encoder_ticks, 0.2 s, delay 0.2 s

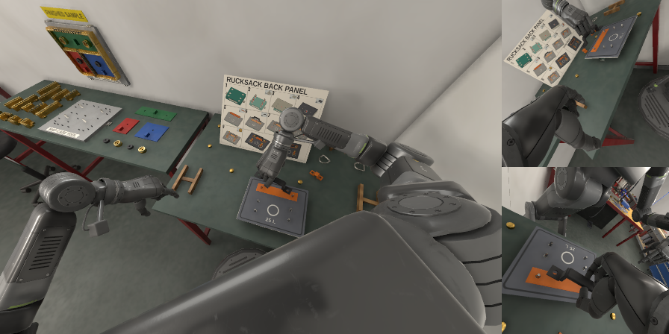R joints 37 55 -45 111 99 -91 -79, 308 -216 944, 1 0 -100, -55 83 -1, 7, tips 17 30 106, 18 59 108, 6 45 63, -10 43 56, -22 42 51. L joints 23 41 -26 119 71 -83 -30, 360 151 959, 0 0 -100, -27 96 0, 55, tips 15 1 125, 15 -94 126, 6 -44 74, -10 -40 66, -21 -39 59. Torso joints 382. Base. Head -23 55. Camera 58 -29 1463, 53 -22 -82, -39 -92 0
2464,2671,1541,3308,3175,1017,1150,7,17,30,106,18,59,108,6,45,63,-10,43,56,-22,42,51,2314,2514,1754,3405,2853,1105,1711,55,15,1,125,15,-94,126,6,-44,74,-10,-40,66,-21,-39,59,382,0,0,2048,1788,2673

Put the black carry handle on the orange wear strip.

2464,2669,1511,3314,3176,937,1013,0,17,33,104,20,50,103,6,45,63,-10,43,56,-22,42,51,2314,2514,1754,3405,2853,1106,1711,55,16,1,124,15,-94,126,6,-44,74,-10,-40,65,-21,-39,59,382,0,0,2048,1788,2673
